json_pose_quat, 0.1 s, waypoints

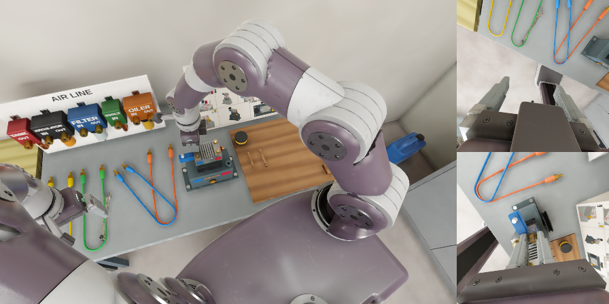R 464 -24 213, 0 -1 -100, 88 -47 0, 20. L 352 317 321, 0 0 -100, 0 -100 0, 94. Base. Camera 63 97 906, 41 -25 -88, -52 -85 0
{"right": {"position": [0.464, -0.024, 0.213], "rotation": [0.003, 0.856, 0.517, -0.004], "gripper": 0.020}, "left": {"position": [0.352, 0.317, 0.321], "rotation": [0.001, 1.000, 0.000, -0.001], "gripper": 0.094}, "base": [0.000, 0.000, 0.000]}

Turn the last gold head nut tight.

{"right": {"position": [0.464, -0.024, 0.212], "rotation": [0.002, 0.786, 0.618, -0.007]}, "left": {"rotation": [0.000, 1.000, 0.000, 0.000]}, "base": [0.000, 0.000, 0.001]}
